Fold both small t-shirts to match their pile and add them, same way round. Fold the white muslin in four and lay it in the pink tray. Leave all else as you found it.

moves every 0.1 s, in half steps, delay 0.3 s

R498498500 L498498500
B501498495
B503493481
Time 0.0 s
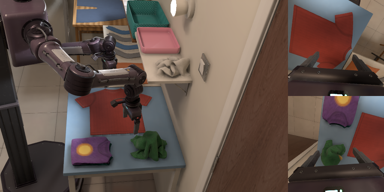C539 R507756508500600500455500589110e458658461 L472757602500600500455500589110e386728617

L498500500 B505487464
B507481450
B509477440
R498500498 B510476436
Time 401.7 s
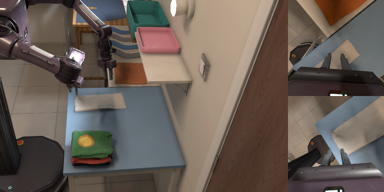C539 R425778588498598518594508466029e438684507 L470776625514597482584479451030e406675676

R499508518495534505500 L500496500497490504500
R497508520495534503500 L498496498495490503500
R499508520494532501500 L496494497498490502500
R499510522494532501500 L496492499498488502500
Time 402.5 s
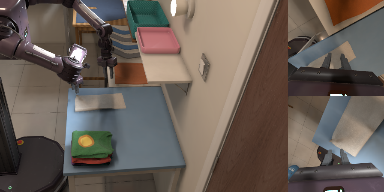C539 R424783598500600510564508424026e435691522 L470775625513597480592481465030e405676677

R499514520494534501500 L498494498498488502500
R499516518494532501500 L498494500497488504500
R500518514494532501500 L498494498497490504500
R498520512496532501500 L499496496498490502500
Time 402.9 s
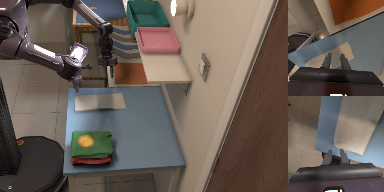C539 R424786603500600505543505410026e432695530 L471774625513597479595482474030e405676677

R499522506496532499500 L496498497498490502500
R498530502494524499500 L496498499497488504500
R498538500494510499500 L498498498497488504500
R498538498496502499500 L498498498498488502500
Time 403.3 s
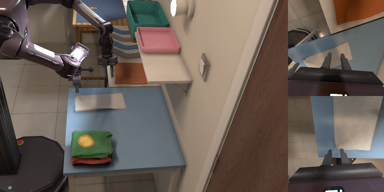C539 R425791606500600501519501402026e429698536 L471773625513597478597483482030e404676678

R498532498496500499500 L498498498498490502500e505494497
R498520498
R498508498
hold
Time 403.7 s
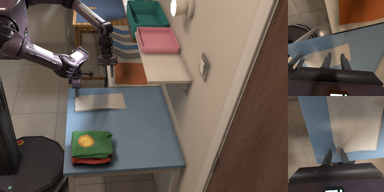C539 R425799607500600497515497401026e425701541 L470773625512597477598485491030e404676678

hold
hold
hold
L498498498
L499498496
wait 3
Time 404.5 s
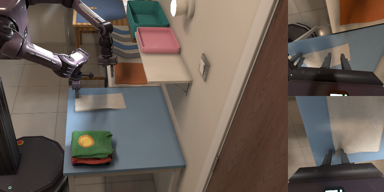C539 R425800607500600496515496401026e425701541 L471773625512597477599485491030e404676678

R499500496500500500495
hold
R499498494500500500494
R499498492
R499500492
R499500494500500498494
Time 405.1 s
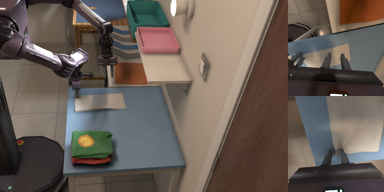C539 R425800606500600496515496401026e425701541 L471773625512597477599485491030e404676678

R499498492
R499500492500500500495
R499500492
R499498494502500500497
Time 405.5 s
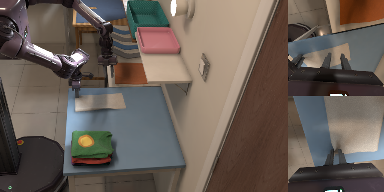C539 R425800605501600496515496401014e425701539 L471773625512597477599485491030e404676678

hold
R498500498500500500497
R498500498
hold
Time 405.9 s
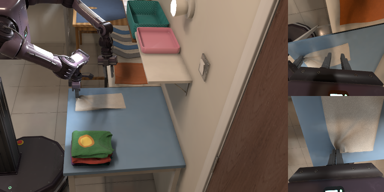C539 R425800604501600497515497401002e426701538 L471773625512597477599485491030e404676678

R498500498500500500504
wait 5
R499492496502500500500
R499482494
R503472492504500501500
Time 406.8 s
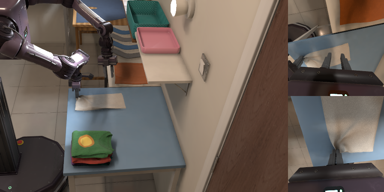C539 R425800604501600496515496401002e426701538 L471773625512597477599485491030e404676678

R504464490506500501500 L498498498
R506462489
R508462487
R508462485e516478486
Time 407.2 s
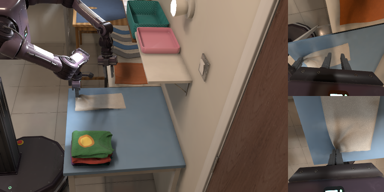C539 R426796603500600499515499401002e428700534 L471773625512597477599485491030e404676678

R511462483e522468487
R511466480e525462486
R512466478e523458485
R512468476502500500500e521458481
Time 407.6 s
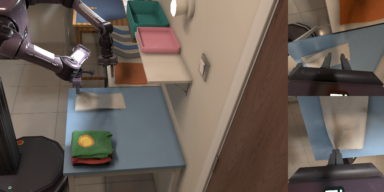C539 R428788600500600500515500401002e432695530 L471773625512597477599485491030e404676678

R512472476e522458479
R513472472504500501500e519462473
R515472470e514470466
R516476466504500501500e509480459
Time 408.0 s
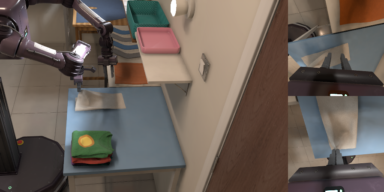C539 R431781596500600501515501401002e437686526 L471773625512597477599485491030e404676678

R514480464504500503500e507482457
R516484464504500501500e503488456
R516490464504500501500e501490456
R514498460506500501500e498494451
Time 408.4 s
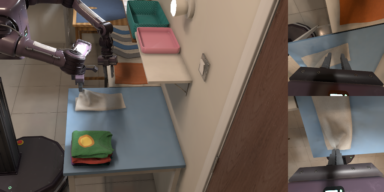C539 R434775589500600503515503401002e439680517 L471773625512597477599485491030e404676678

R515500456506500501500
R511502453506500501500
R507506459
R500512474504500501500
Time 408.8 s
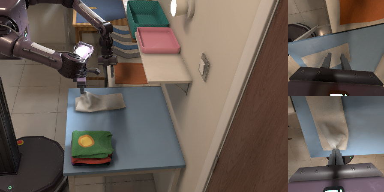C539 R438774581499600507515507401002e439678506 L471773625512597477599485491030e404676678

R494518487e490518484
R491522494e491524494
R492520499
R494510501
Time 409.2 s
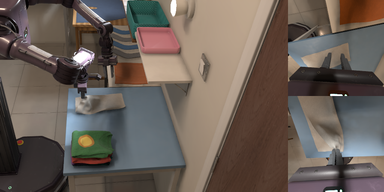C539 R439776574498599510515510402002e437680498 L471773625512597477599485491030e404676678

hold
hold
hold
hold
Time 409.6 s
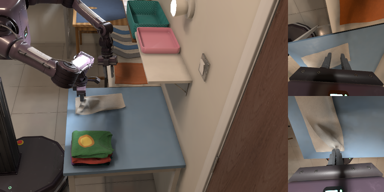C539 R438779574498599510515510402002e436682498 L471773625512597477599485491030e404676678

hold
R498500498
hold
hold
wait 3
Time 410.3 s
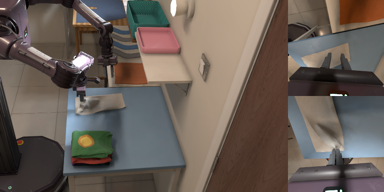C539 R438779574498599510515510402002e436682498 L471773625512597477599485491030e404676678

R497496506
R494494513
R491494521498500500500
R488494526
R487494530498500500500
R485496528496500499500
R486498526
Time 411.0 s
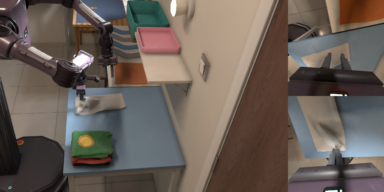C539 R437779577498600509515510402002e437683502 L471773625512597477599485491030e404676678

R486500526498500498500
R484504524498500498500
R482508523496500499500
R484514524
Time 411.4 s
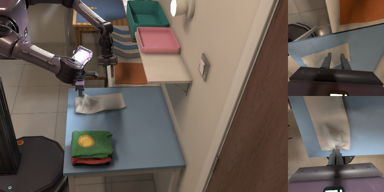C539 R434778584499600507515507401002e438684510 L471773625512597477599485491030e404676678

R484518522498500500500
R485520520498500500500
R485520520498500500500
R487522518496500499500
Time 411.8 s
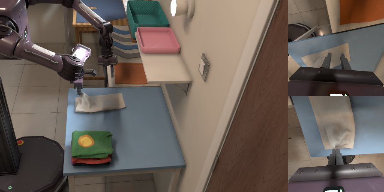C539 R431781589499600505514505401002e437686518 L471773625512597477599485491030e404676678

R487524516496500497500
R488524514496500497500
R490524515496500499500
R492526513
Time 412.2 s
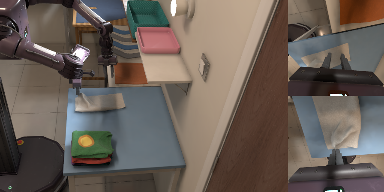C539 R428786594499600502515502401002e435690525 L471773625512597477599485491030e404676678

R493528509
R495530505
R495528503
R496522501
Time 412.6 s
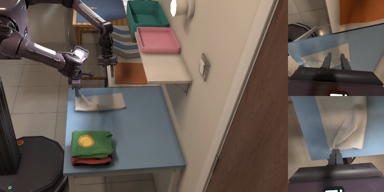C539 R426792597500600500515500401002e433693530 L471773625512597477599485491030e404676678

R498514500
R498506500
hold
hold
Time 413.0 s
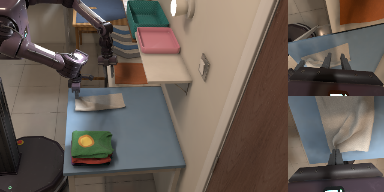C539 R426798598500600500515500401002e431695532 L471773625512597477599485491030e404676678

hold
hold
hold
hold
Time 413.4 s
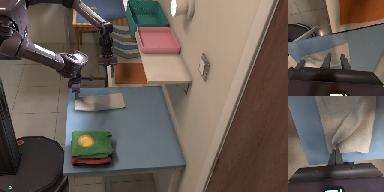C539 R426798598500600500515500401002e431695532 L471773625512597477599485491030e404676678

L501504494502498500497
L504510490504498501494
L504518485506496501500
L507524481506496501500
L509526481506496501494
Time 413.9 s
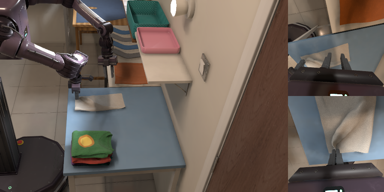C539 R426798598500600500515500401002e431695532 L471774625512597478599486492030e406677676

L511526481506496499500
L509528481506496499494
L509528483508494501500
L509528483508494501496
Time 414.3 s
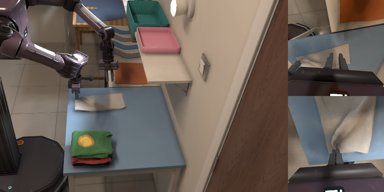C539 R426798598500600500515500401002e431695532 L473780621512598482599487494018e409680670

L509528483506496499500
L508530485506496499497
R498500498 L508530487506496501500
R498502498 L508528485506498503500
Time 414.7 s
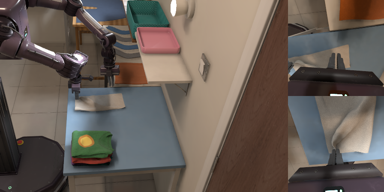C539 R426798598500600500515500401002e431695532 L476786618512599488599488497005e413684662

R498504498 L508530485506500503500
R498504498 L506530489
R498506500 L501528494504500501500
R498506500 L498522500
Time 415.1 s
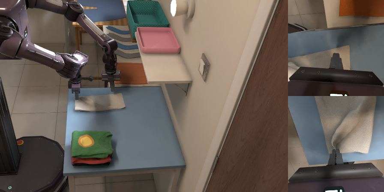C539 R426799598500600500515500401002e431696532 L478794615511599492599489498000e416687652

R498506500 L498516500
hold
hold
hold
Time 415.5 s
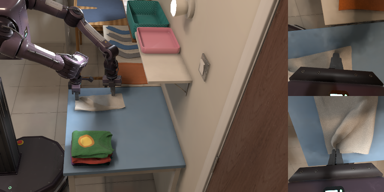C539 R426800598500600500515500401002e431696533 L479800614510599494599490498000e416690646

hold
L500502500500504500500
L502502500500506500500
L504502503500510500500
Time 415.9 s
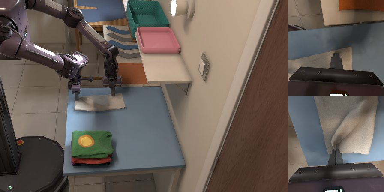C539 R426800598500600500515500401002e431696533 L479800614510599494599490498000e416690646

L507502505502512498500
L509502506502514498500
L509502506502516498500
L509502506502516498500
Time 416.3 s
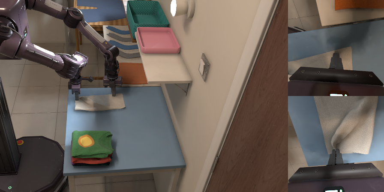C539 R426800598500600500515500401002e431696533 L481800614510599494599490491000e417690644

L509502506500514498500
L511502506500514498500
L511502508502514498500
L511502508502514498500
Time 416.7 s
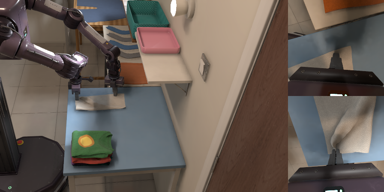C539 R426800598500600500515500401002e431696533 L483800615510599494597489480000e417690641

L509502507502516498500
L507502505502516498500
L509502506502514498500
L507502505500510498500
